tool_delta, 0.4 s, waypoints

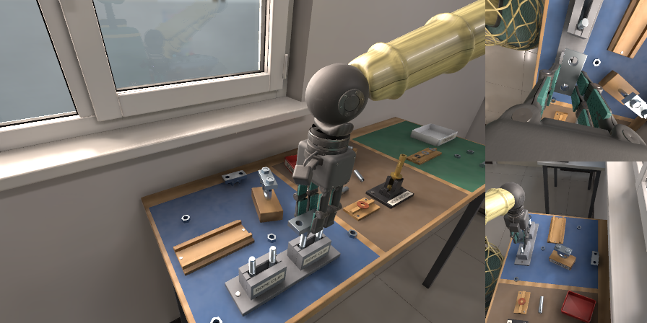R 136 335 365, 0 100 -1, -51 1 86, 32. Camera 465, 0 51 86, 100 1 0

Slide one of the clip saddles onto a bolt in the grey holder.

R490499503500500500492
